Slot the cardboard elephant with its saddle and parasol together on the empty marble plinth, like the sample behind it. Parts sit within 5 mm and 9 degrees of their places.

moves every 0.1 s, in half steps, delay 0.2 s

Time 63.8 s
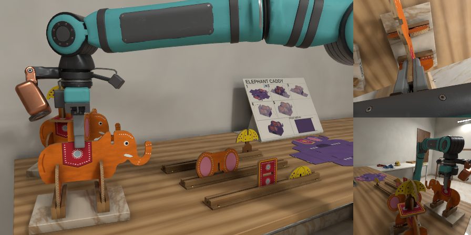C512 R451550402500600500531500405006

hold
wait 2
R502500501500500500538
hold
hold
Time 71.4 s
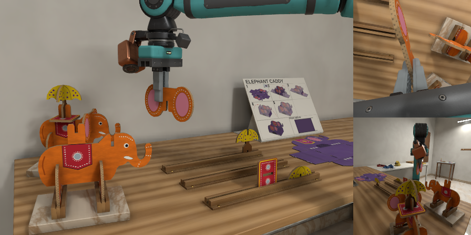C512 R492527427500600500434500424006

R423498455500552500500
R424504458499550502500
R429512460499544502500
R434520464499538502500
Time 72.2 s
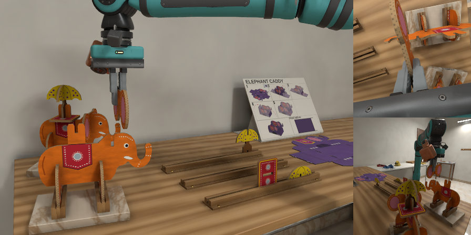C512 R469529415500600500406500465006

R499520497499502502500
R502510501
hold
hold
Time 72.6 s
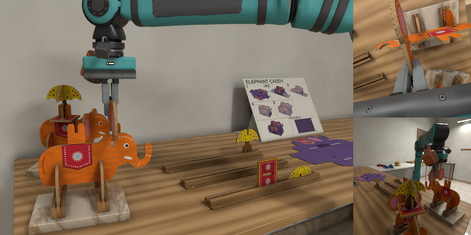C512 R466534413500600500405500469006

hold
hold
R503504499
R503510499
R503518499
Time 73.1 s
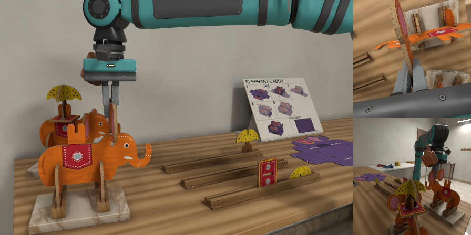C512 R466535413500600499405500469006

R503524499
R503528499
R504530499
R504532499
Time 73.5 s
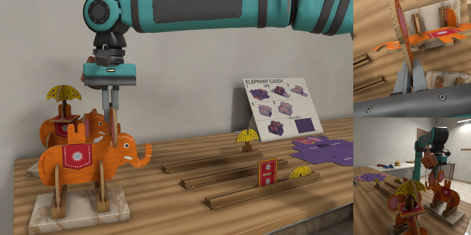C512 R466538413500600499405500469006

R504534499
R503534499
R503536499
R502532501
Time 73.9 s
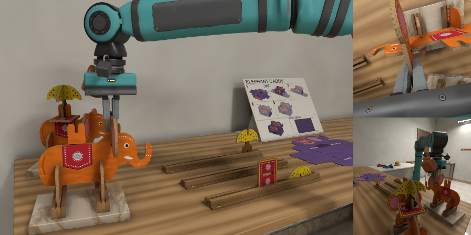C512 R466544413500600499405500469006

R502530501
R502526501
R503520499
R503512499
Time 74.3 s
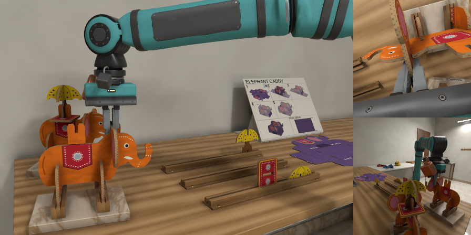C512 R466549413500600499405500469006

hold
hold
hold
hold
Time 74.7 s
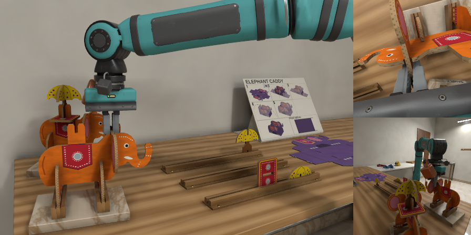C512 R466552413500600499405500469006

R503498499500500500539
hold
hold
hold
hold
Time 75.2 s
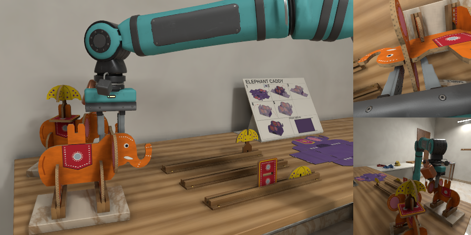C512 R466552413500600499405500469042

hold
R504490501
R504480501
R504456501
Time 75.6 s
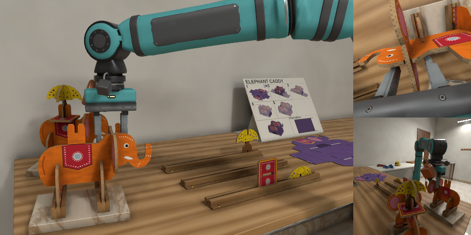C512 R466552413500600499405500469045

R504430499500498500500
R508406501500494500500
R520396503500486500500
R538402507500476500500
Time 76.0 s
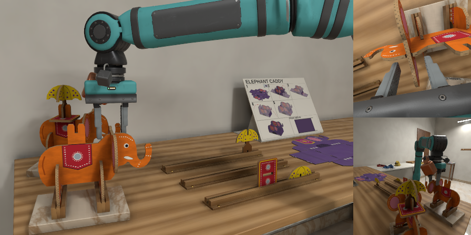C512 R466545413500600499405500469045

R557416512500468500500
R577438515500460500500
R596458517500454500500
R608478520500450500500
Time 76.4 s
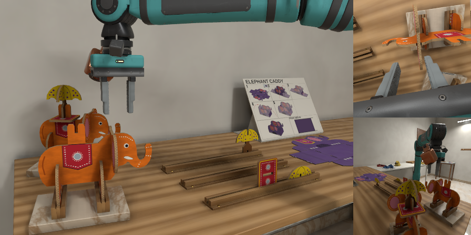C512 R471531414500600499410500457045

R615492522500448500500
R617504523500446500500
R617514523500446500500
R615520522502446501500
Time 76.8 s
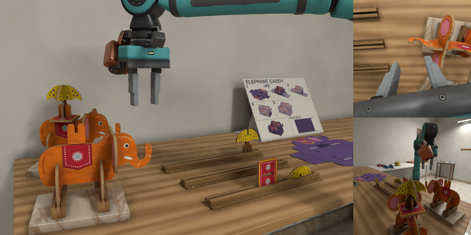C512 R487528417500600499424500435045

R616524520502446501500
R614528520502446501500
R613530522500446500500
R613534522500446500500
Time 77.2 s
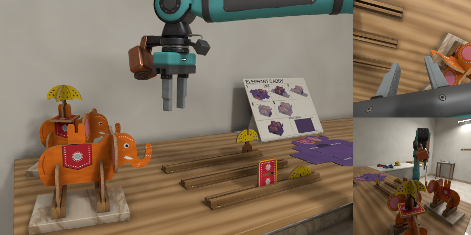C512 R504531421500600500446500416045

R611536521500448500500
R611538521500448500500
R611540521500448500500
R610542520500446500500
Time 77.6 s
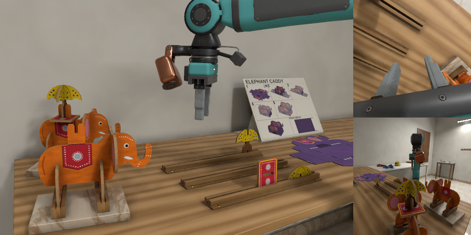C512 R521537424500600500472500404045

R610544520500446500500
R608546520501446498500
R605548521503446499500
R603552520503446499500
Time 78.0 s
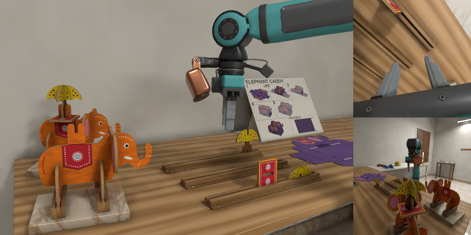C512 R538544427500600500500500400045

R601556519500448500500
R596562517500450500500
R590568515500456500500
R574572512500464500500
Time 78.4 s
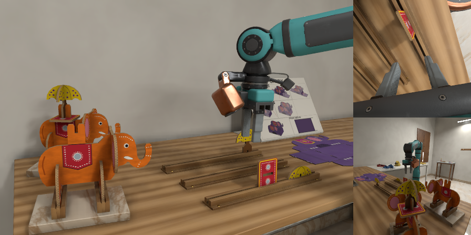C512 R554552430500600500528500404045

R556574510500476500500
R534572506501486498500
R518564502
R508550501
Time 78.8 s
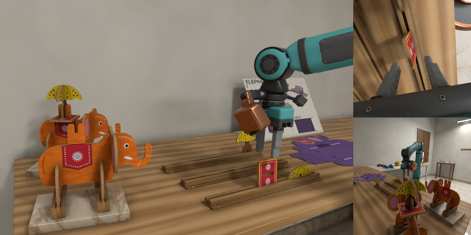C512 R565563432499600500546500411045

R504536499
R503522499
hold
hold
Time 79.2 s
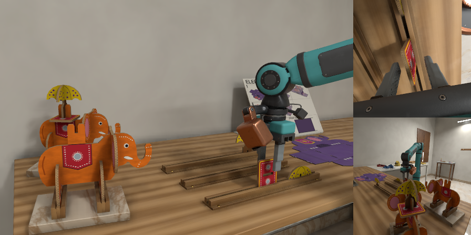C512 R566572433500600500547500412045

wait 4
R499498497
hold
hold
hold
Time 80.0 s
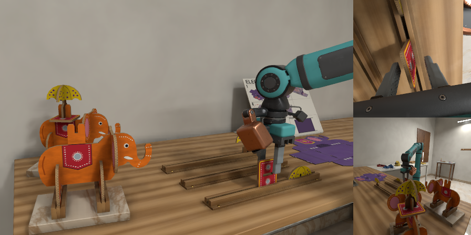C512 R566573433500600500547500412045

hold
R503498499499500502460
R503498499499500502460
R503498499500500500460
R501498498500500500479
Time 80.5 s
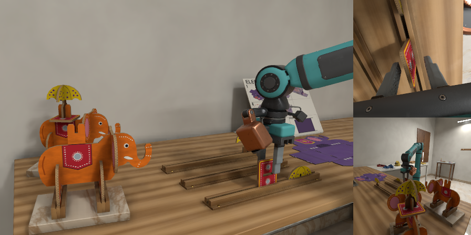C512 R566573432500600500547500412032

hold
hold
R500494500
R502482501
R500464500
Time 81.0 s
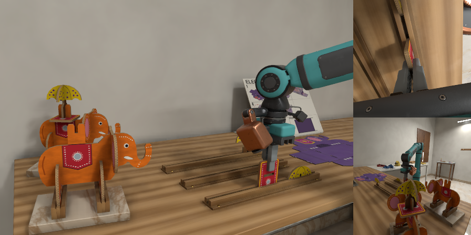C512 R566573432500600500547500412005

R501444498
R491428495504500501500
R474418491506500502500
R449412484511502504500
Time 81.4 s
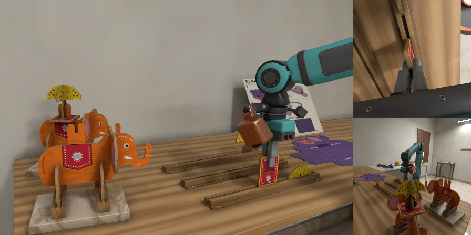C512 R566569433500600500547500412005

R420412475518502509500
R396416469528504512500
R381422466533504516500
R371428462534506517500
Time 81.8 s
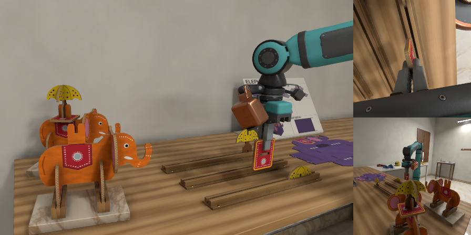C512 R560556431498600505546505412005

R365434462534506517500
R363440461534506517500
R362446459536506517500
R362450459536504517500
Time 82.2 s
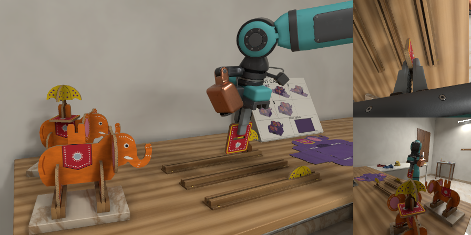C512 R541545426492597522543524413005

R360452458536504517500
R360452458536504517500
R358456457536506517500
R358458457536506517500
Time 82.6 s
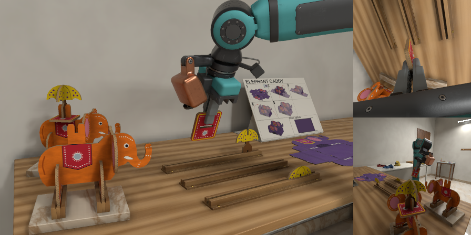C512 R519537420485590541538543418005

R358462457536506517500
R358464457536504517500
R360466458536504517500
R361470456536504517500
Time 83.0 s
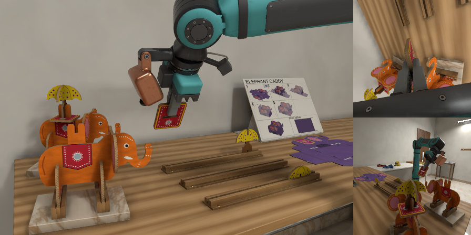C512 R497531414480579557531561427005

R361474456537506515500
R362480457535506515500
R368488459531504513500
R386496463526504511500
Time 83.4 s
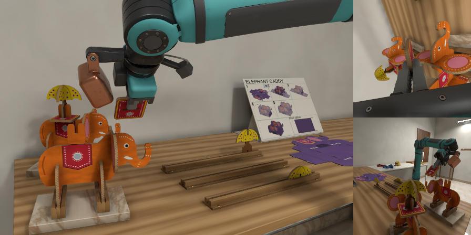C512 R475526407476565572523576439005

R405506468518502509500
R432518478
R456528486
R477530492504500501500
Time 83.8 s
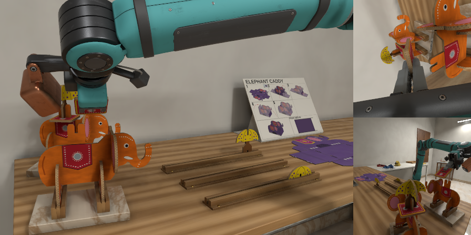C512 R456525401474552581517585450005

R491526495
R499518497
hold
hold
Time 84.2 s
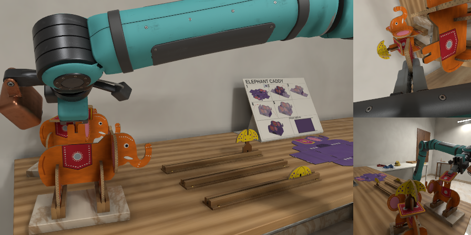C512 R450530400474550583516587453005

hold
hold
hold
hold
hold
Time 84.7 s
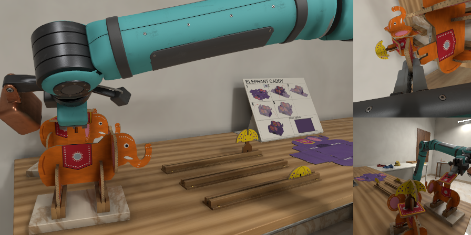C512 R450532400474550583516587453005

R504496501
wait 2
R503502499
R502510501499498502500
R502514501
R503514499
R504508495
R505504491504500501500
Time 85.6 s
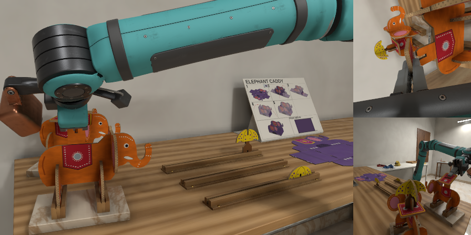C512 R450533400473550582516587453005

R505500491511500504500
R505500493521500507500
R504502495530500511500
R503504497538500512500
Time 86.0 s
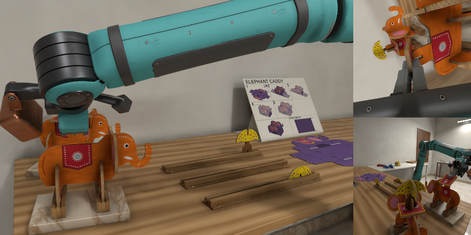C512 R450534399472548583515588454005

R503506497542500513500
R504506495544500514500
R503508497543500516500
R503508497540500514500
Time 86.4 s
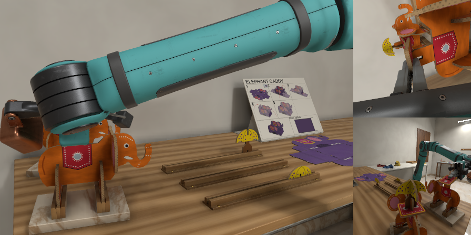C512 R450535398470532590510595470005

R504512501536500513500
R502512501530500511500
hold
R502502501511500504500
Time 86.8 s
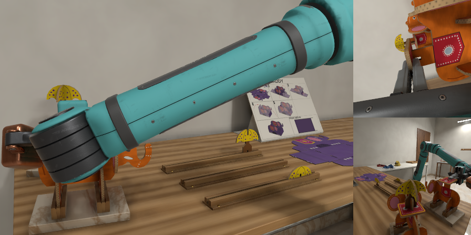C512 R450537398469509595503600491005

hold
hold
hold
R503506499
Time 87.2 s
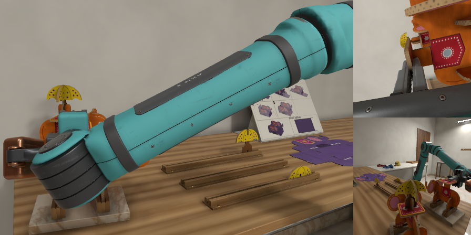C512 R450539398469500595500600500005

R503516499
R503526499
R503532499
R503532499
R503530499
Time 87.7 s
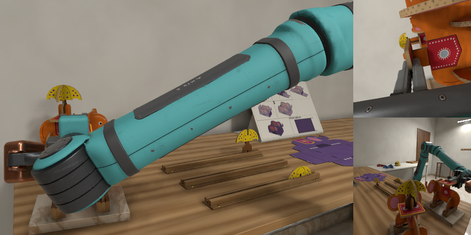C512 R450541398469500595500600500005

R503526499
R503518499
R503510499
hold
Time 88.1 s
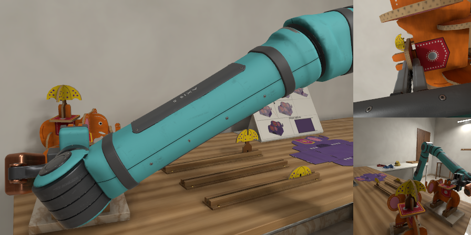C512 R450546398469500595500600500005

hold
hold
R502498501500500500539
hold
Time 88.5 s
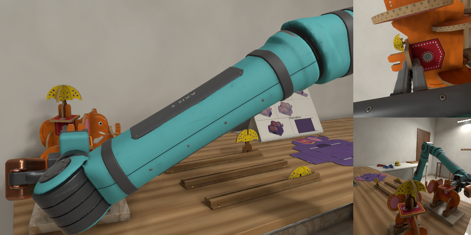C512 R450547398469500595500600500005

hold
hold
R506496494
R511496483
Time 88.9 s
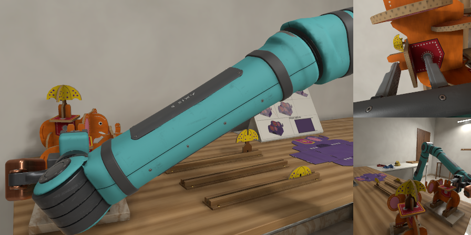C512 R450548398469500595500600500044

R519496460
R526496433498500499500
R541498415496500499500
R556498410492500497500
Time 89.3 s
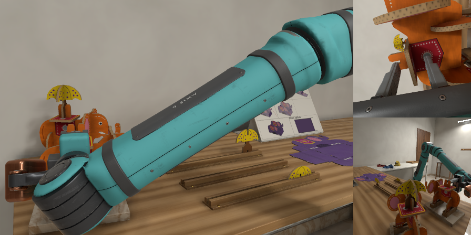C512 R451548396469500595500600500044

R573498426489498496500
R585498452485498495500
R600498489479498493500
R613500524474498489500
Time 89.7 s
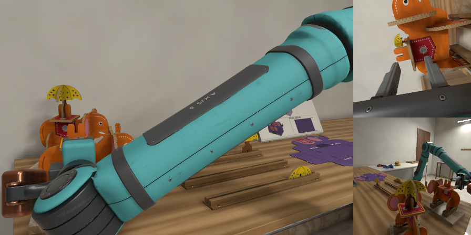C512 R458548383468503595501600497044

R623500555467498486500
R625500579463498485500
R623500595461498484500
R616500603461496484500
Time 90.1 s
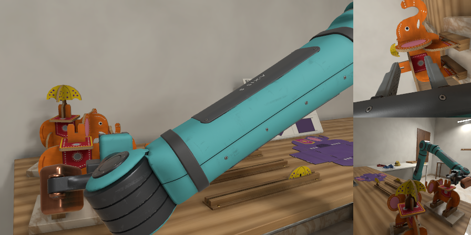C512 R473548384467516593506599486044

R611500610459496483500
R608498613459496483500
R607498617459496483500
R604496618461496484500
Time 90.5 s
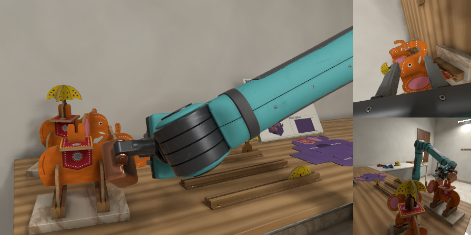C512 R491548399468537587515593466044

R602498619461496484500
R600496619461498484500
R597496620462498482500
R596496622462498482500
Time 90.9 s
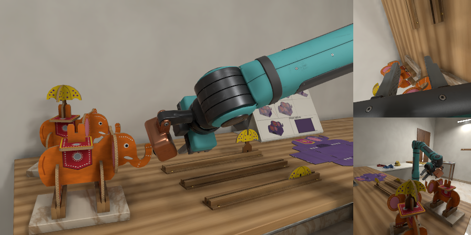C512 R507549417471557576524582448044

R595496621461496484500
R594498623461496484500
R594498623461496484500
R594498623462496482500
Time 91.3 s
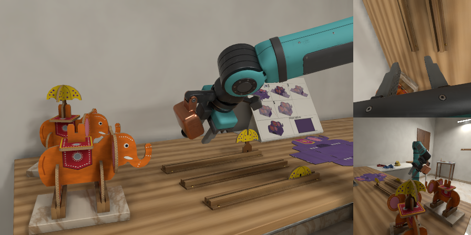C512 R522549436476575562532567433044

R591500624462496482500
R591500624462496482500
R591504624462498482500
R591504624462498482500
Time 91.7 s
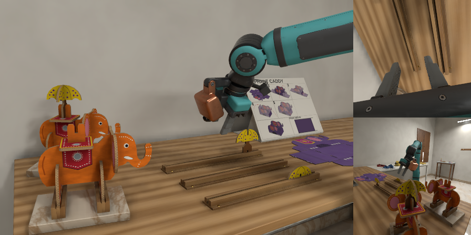C512 R536549455481588545539548421044

R591508624462498482500
R591512626462496482500
R589520624464496483500
R588528623466496483500
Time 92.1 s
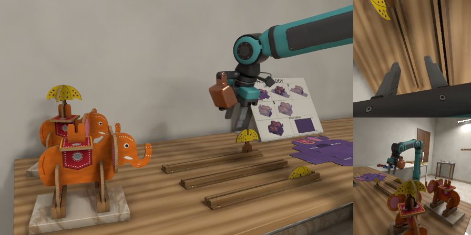C512 R550549474489596525543528414044

R579538611471498485500
R567550596479498488500
R549560571486500491500
R531570543
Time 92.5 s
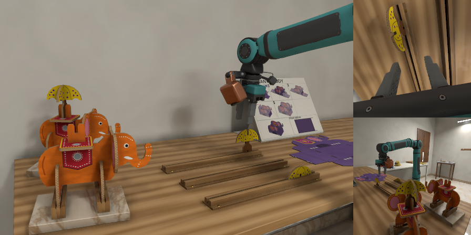C512 R563553493496600506547508412044

R516570521
R508564507499500497500
R504552501
R503536499
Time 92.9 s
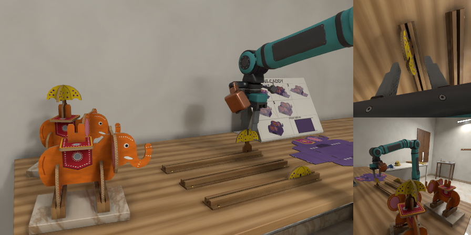C512 R569563502499600500547500412044

R501524498
hold
hold
hold
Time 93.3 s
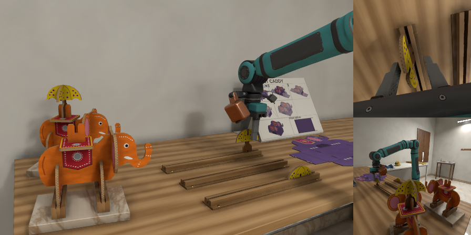C512 R570570503500600500547500412044

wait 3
R499498497
hold
hold
R499498497500500500460
R501498498500500500460
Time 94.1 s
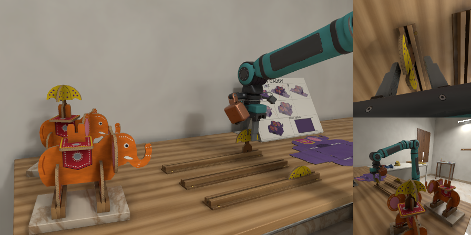C512 R570571503500600500547500412044

R501498498500500500460
R501498498500500500479
hold
hold
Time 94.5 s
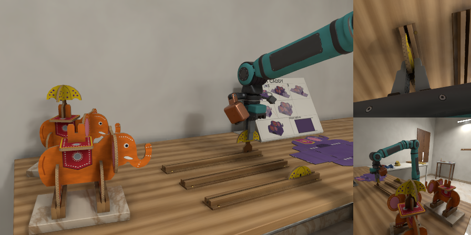C512 R570571503500600500547500412006

R501492498
R501480498
R501460498
R499436497
R491418490500502500500
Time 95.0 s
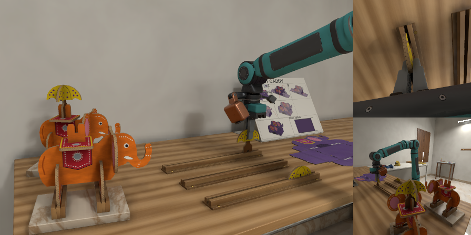C512 R569570503500600500547500412006

R477408477500508500500
R457406461500516500500
R434408440500528500500
R416414425500536500500
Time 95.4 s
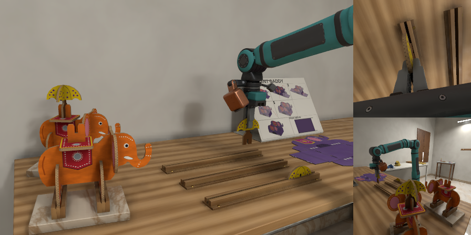C512 R568558501500600500545500411006

R403422414500544500500
R396430410500548500500
R393438406499550502500
R392444404499550502500
